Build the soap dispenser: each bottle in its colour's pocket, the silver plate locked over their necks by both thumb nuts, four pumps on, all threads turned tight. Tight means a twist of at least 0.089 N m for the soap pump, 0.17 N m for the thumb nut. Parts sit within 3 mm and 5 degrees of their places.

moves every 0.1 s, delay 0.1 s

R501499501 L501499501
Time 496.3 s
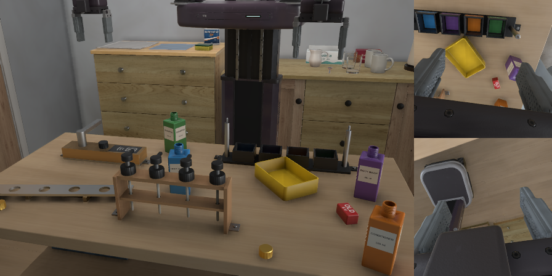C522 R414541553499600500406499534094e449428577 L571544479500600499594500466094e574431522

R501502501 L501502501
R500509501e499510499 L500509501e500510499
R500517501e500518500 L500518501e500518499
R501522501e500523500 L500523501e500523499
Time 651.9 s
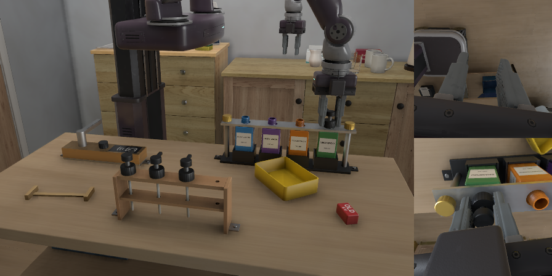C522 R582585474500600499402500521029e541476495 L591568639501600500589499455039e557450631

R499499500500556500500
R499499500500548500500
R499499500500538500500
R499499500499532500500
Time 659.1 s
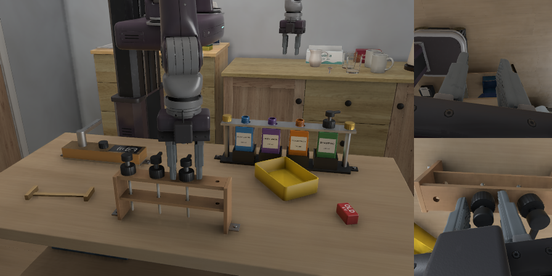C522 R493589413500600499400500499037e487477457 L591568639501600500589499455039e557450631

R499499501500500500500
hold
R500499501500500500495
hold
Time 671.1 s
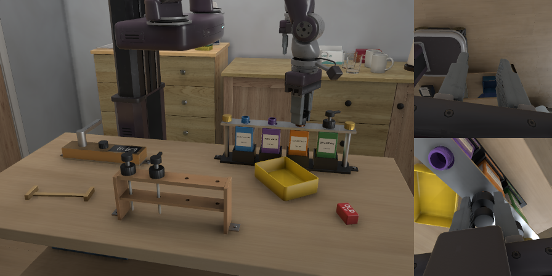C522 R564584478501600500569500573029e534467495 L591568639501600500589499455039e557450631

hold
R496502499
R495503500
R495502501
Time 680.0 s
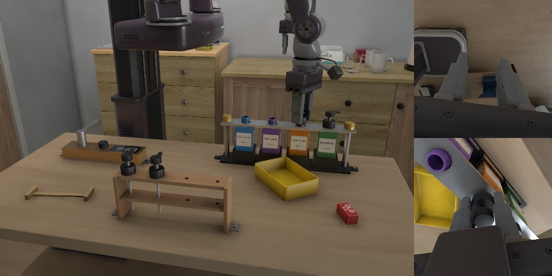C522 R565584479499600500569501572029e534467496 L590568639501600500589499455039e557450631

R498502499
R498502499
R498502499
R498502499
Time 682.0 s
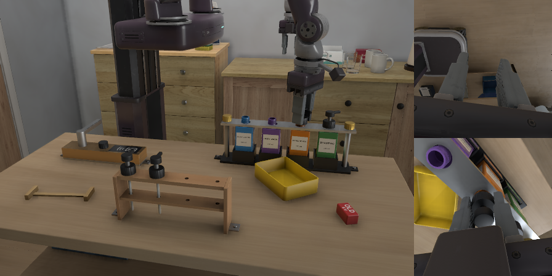C522 R565584478498600502569500572029e535468494 L590568640501600500589499455039e557450631

R502502497
R500502499
R499502500
R499502501
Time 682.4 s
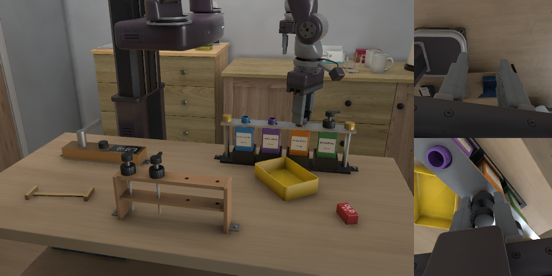C522 R565584478499600502569500572029e534468495 L591568639501600500589499455039e557450631

R499502502
hold
R498501501
R498502501
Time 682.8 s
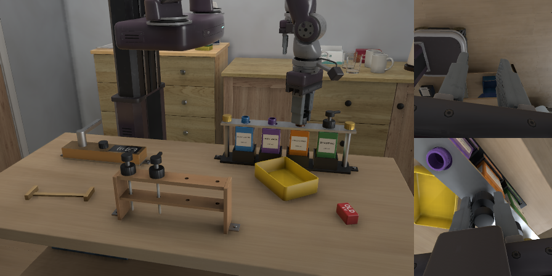C522 R565584479500600501569500572029e534467495 L591568639501600500589499455039e557450631

R499502500
hold
R499502499
R498502498
hold
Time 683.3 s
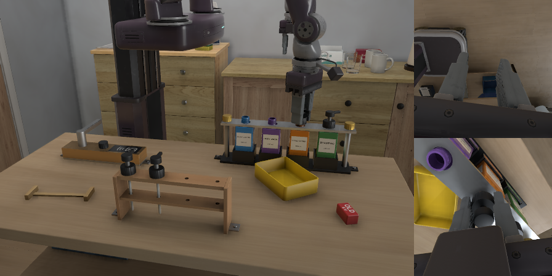C522 R565584479500600501569499572029e534467495 L591568639501600500589499455039e557450631

R498502498
R497502497
R496502497
R496503498
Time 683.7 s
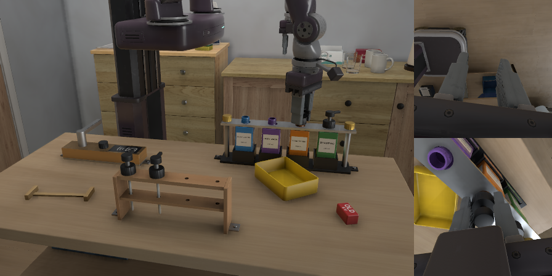C522 R564584478500600502569498572029e534467494 L591568639501600500589499455039e557450631

R496502498
R495502498
R494503498
hold
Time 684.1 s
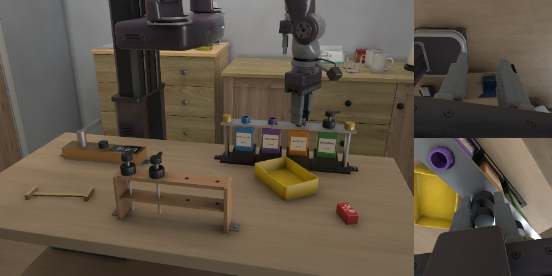C522 R564584478501600502569498572029e533467494 L591568639501600500589499455039e557450631

R492503498
R492503499
R494503500
R496503501
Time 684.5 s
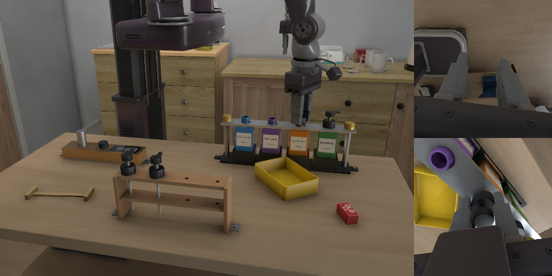C522 R564584478501600502569498572029e533467494 L591568639501600500589499455039e557450631

R497503501
R498503501
hold
hold
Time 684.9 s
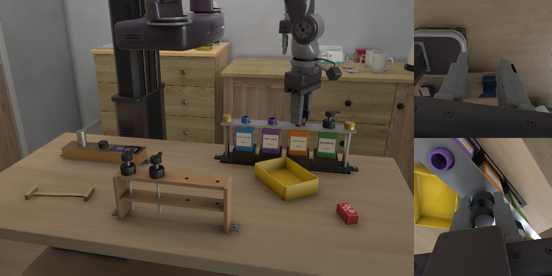C522 R564584478501600501569499572029e533467495 L590568639501600500589499455039e557450631

hold
R497503500500524501500
R497503500500547501500
R498504500500556501500
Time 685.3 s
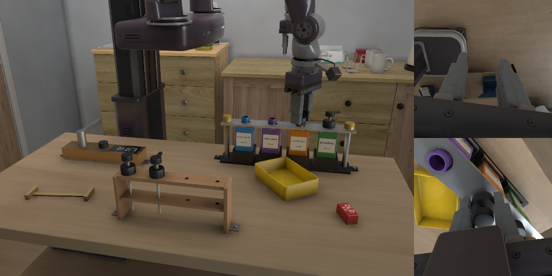C522 R564584478500600501578499563029e534467495 L591568639501600500589499455039e557450631

R498504500500556501500
R497504501500558501500
R498504501501558502500
R498504501501557502500
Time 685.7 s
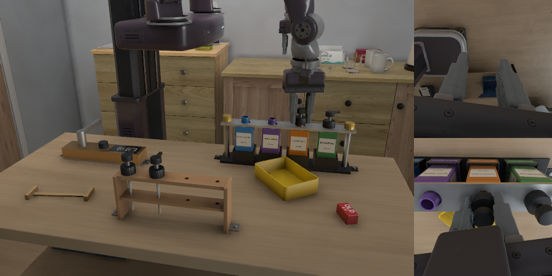C522 R564584478502600501599499486029e534467495 L591568639501600500589499455039e557450631

R497504501501556502500
R497504501501557502500
R498504501501557502500
R498504501501557502500
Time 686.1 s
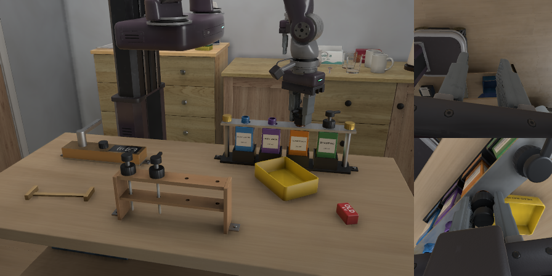C522 R564584478502600500556499417029e534467495 L591568639501600500589499455039e557450631

R497504501502558502500
R497504501502557502500
R497504501502557502500
R498504501502557502500
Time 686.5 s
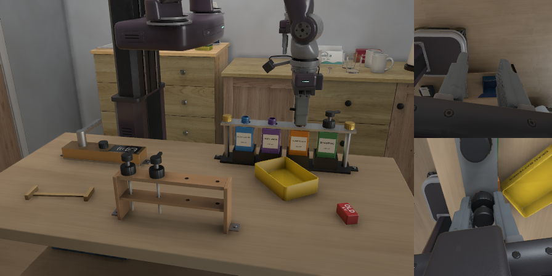C522 R564585478502600500477500403029e534467495 L591568639501600500589499455039e557450631

R498504501501557501500
R498504501501557501500
R498504501501557501500
R498504501501557501500
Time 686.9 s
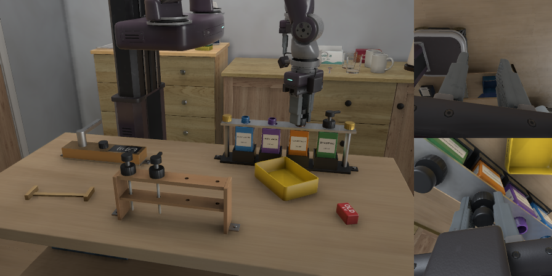C522 R564585478501600499413500451029e534467495 L591568639501600500589499455039e557450631

R498504501501558501500
R498504501502557501500
R498504501501557501500
R497504501501557501500
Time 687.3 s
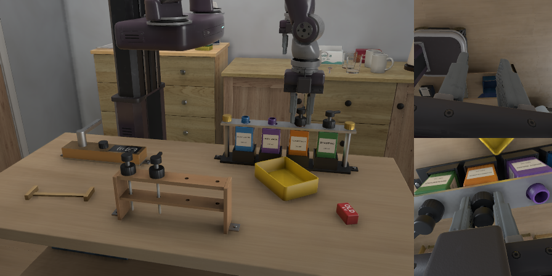C522 R564585478500600500405500532029e535467495 L591568639501600500589499455039e557450631

R497504501501557501500
R497504501501558501500
R498504501501557501500
R498504501502557501500
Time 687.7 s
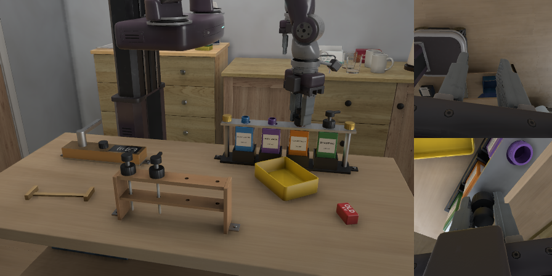C522 R564585478501600500460500592029e535467495 L591568639501600500589499455039e557450631

R497504501502554501500
R497504501501534501500
R498504501501513501500
hold
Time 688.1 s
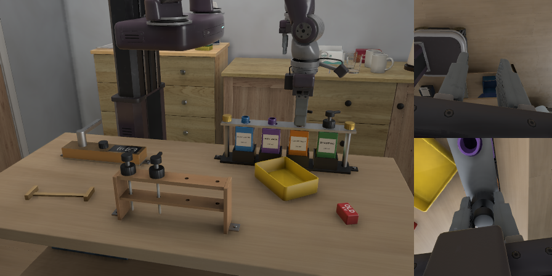C522 R564585478501600500527500596029e535467495 L591568639501600500589499455039e557450631

hold
R499500499500500500500
hold
hold
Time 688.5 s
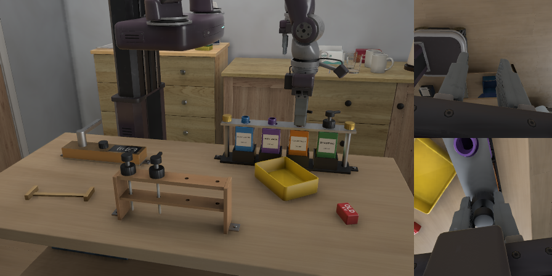C522 R564585478501600500530500595029e535467495 L591568639501600500589499455039e557450631

R499500500
R499499500
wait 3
R499499500500500500510
hold
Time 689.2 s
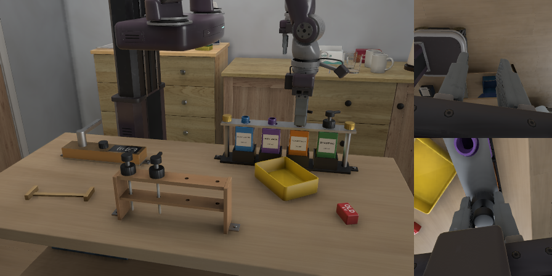C522 R564585478500600500530500595029e535467495 L591568639501600500589499455039e557450631

hold
R499494501501499500500
R498486501502496500500
R498480501501491500500
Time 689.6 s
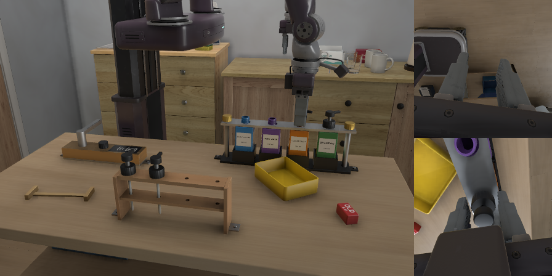C522 R564584478500600500529500596039e535466495 L591568639501600500589499455039e557450631

R498476501500485500500
R498480501500471500500
R499489500501456500500
R499497500501446500500
